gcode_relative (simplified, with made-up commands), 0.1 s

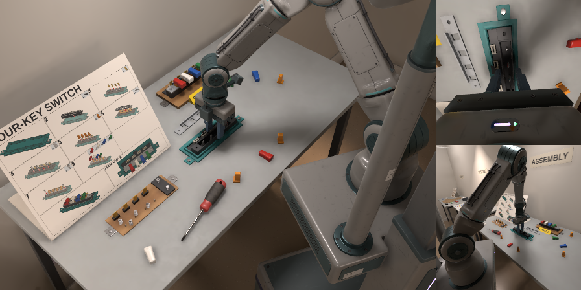R 394 329 40, 0 0 -100, -87 -50 0, 32. Base. Camera -538 646 1076, 63 -22 -75, -32 -95 1

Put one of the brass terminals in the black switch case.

G91 G1 X-9.2 Y15.7 Z5.7 A0.0 B0.1 C-3.1 S32.0
